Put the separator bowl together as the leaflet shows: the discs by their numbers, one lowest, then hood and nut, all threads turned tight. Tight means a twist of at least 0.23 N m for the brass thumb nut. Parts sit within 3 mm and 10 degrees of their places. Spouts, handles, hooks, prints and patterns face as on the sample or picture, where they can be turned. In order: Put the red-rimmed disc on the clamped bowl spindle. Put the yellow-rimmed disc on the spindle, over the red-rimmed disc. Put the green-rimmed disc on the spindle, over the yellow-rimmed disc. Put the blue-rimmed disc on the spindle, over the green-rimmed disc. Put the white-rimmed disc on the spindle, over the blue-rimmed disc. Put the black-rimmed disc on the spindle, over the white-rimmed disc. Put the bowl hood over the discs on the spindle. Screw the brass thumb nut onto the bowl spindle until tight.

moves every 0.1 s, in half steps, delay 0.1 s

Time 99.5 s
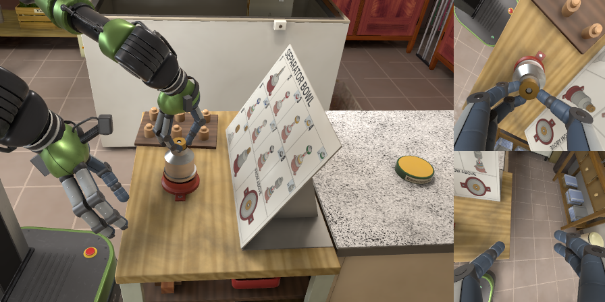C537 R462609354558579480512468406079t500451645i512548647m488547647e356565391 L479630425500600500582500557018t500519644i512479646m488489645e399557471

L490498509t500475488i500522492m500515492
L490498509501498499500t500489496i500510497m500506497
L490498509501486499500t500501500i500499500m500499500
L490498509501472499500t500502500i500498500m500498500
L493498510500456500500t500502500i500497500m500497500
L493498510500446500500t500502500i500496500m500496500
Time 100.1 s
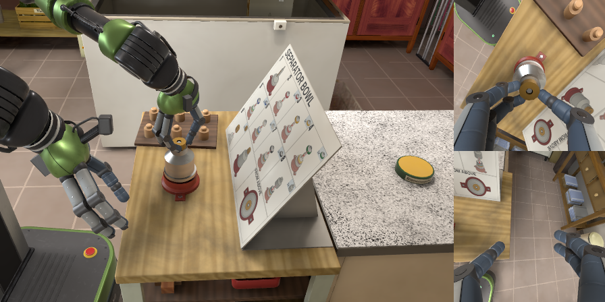C537 R462609354558579480512468406079t500451645i512548647m488547647e356565391 L478630425500600500578500562023t500522644i512478646m488487646e400557470

L493500510500446500500t500505500i500496500m500487500
L493500507501454499500t500507500m500486500
L496500504501470499500m500486500
Lt500502501m500494501
Lt500499501m500500501
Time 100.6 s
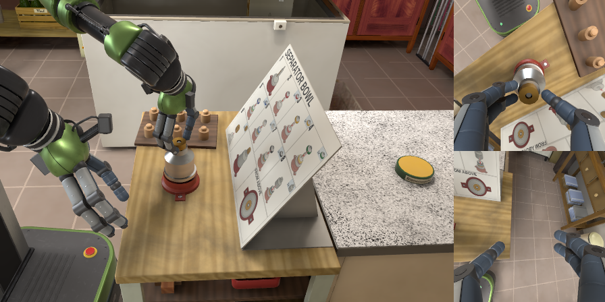C537 R462609354558579480512468406079t500451645i512548647m488547647e356565391 L477630426501600500553499585039t500529645i512473646m488473646e404554467

Li500500501
hold
Lt500496500i500503501m500504500
L499496501500502500500t500495500i500505500m500505500
L499498501500504500500t500495500i500506500m500505500
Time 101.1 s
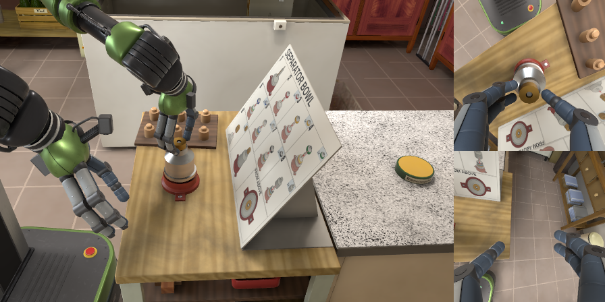C537 R462609354558579480512468406079t500451645i512548647m488547647e357565391 L478630426500600501551499586037t500528646i512473647m488473647e405553466

L499498501500506500500t500495500i500506500m500505500
L499498501500510500500t500495500i500506500m500505500
L499498501500526500500t500500499i500506500m500505500
L499498501500542500500t500501500i500501500m500505500
L499500501499554499500i500501499m500506500
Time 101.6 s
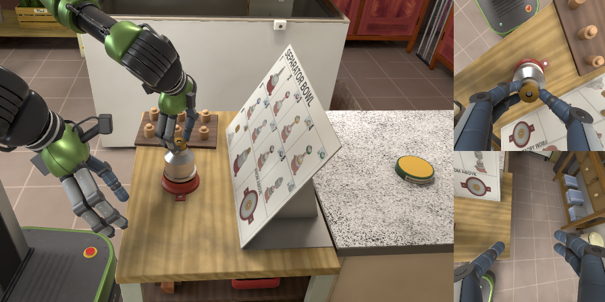C537 R462609354558579480512468406079t500451645i512548647m488547647e357565391 L478630426500600501557499582026t500523646i512480647m488480647e404554467

L499498501499558499500t500492498i500507498m500504499
L498500504499552499500t500480493i500516494m500511495
L498500504500544500500t500470486i500524490m500518491
L497500506500534500500t500468483i500528487m500523489
L495498507500526500500t500470484i500529487
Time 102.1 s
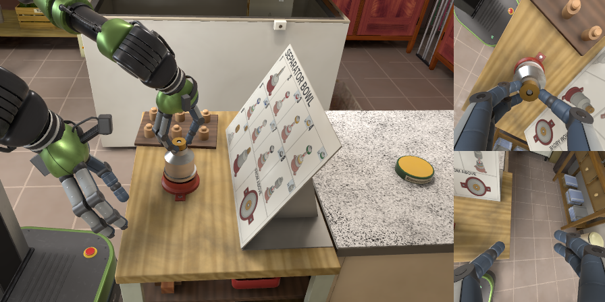C537 R462609354558579480512468406079t500451645i512548647m488547647e357565391 L478630425501600500583499556022t500521645i512480647m488483647e399558472

L495498507t500471485i500530487
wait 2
Lt500478490i500523491m500517493
Lt500492498i500508498m500506498
Lt500501500i500499500m500499500
L494494508t500502500i500498500m500498500
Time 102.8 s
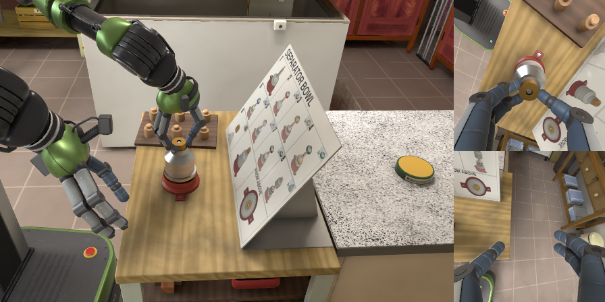C537 R462609354558579480512468406079t500451645i512548647m488547647e356565391 L478630425500600499588500547022t500520644i512479647m488484647e397559473

L494472508t500503500i500497500m500497500
L490448509500502497500t500504500i500496500m500495500
L477436516492502486500t500513500i500489499m500483499
L459440527483502472500t500516500i500485499m500480499
L446454536477500464500t500512500i500488499m500484499
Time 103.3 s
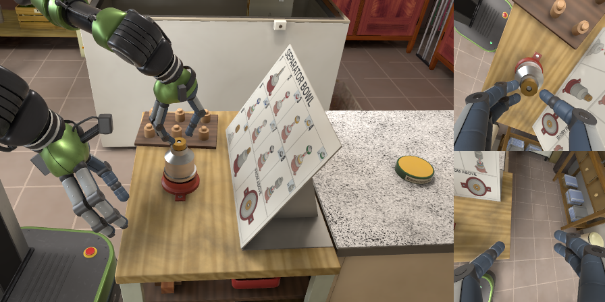C537 R462609354558579480512468406079t500451645i512548647m488547647e356565391 L477623426503600498589498546034t500527645i512474647m488477647e394560476

L439466540473500459500m500492500
L437474541473500459500
L436480540473500459500
L440482539473500462500
L443484536476500465500
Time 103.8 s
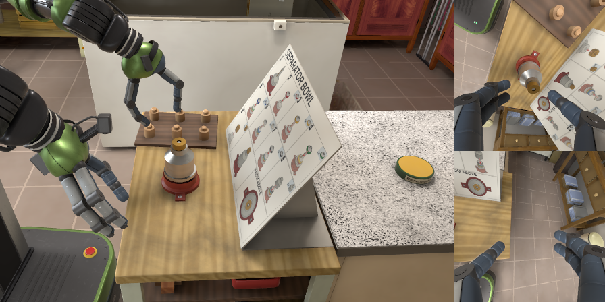C537 R462609354558579480512468406079t500451645i512548647m488547647e357565391 L466616434530593481586481547060t500538645i512462646m488461646e371566496

L452486531481500471500
L461488525485500478500
L475492515t500501501
hold
L496498501499500499500
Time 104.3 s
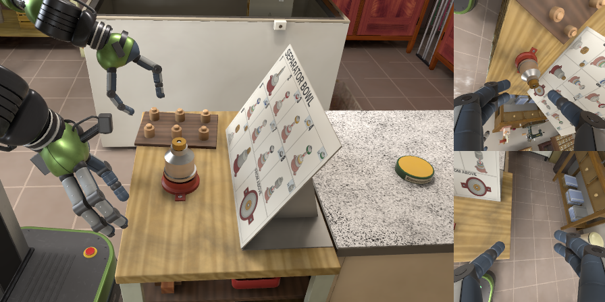C537 R462609354558579480512468406079t500451645i512548647m488547647e357565391 L457613440548582469581471550060t500539645i512462646m488461646e357564511

hold
hold
hold
hold
hold
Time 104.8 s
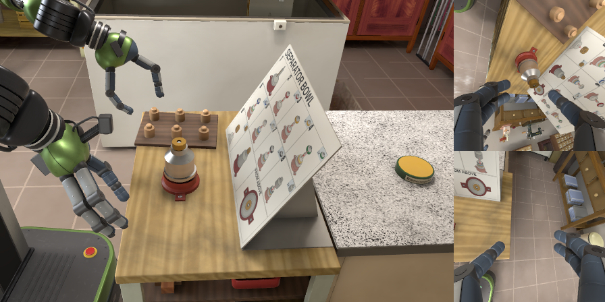C537 R462609354558579480512468406079t500451645i512548647m488547647e357565391 L457613440548582469581471551061t500539646i512462646m488461646e356564511

hold
hold
hold
hold
hold
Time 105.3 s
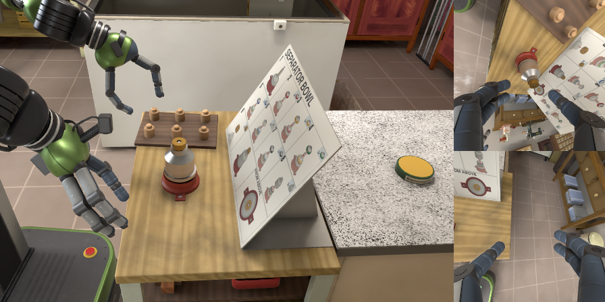C537 R462609354558579480512468406079t500451645i512548647m488547647e357565391 L457613440548582469581471551061t500539646i512462646m488461646e356564511

done
